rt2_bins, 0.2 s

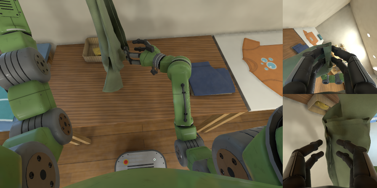R 571 -3 353, 72 65 -24, -67 74 0, 35, tips 18 -26 146, 18 25 146, -18 25 146, -18 -25 146. L 615 115 631, 0 -100 -7, -55 -6 84, 0, tips 18 7 148, 18 -7 147, -18 -7 148, -18 9 148. Base. Head -5 62. Camera 98 -5 806, 47 -4 -88, -9 -100 0

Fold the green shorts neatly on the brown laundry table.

0 138 138 125 128 128 128 175 128 128 128 128 128 128 128 128 128 128 128 128 128 128 128 128 128 128 255 128 128 128 128 128 128 128 128 128 128 128 128 128 128 128 128 128
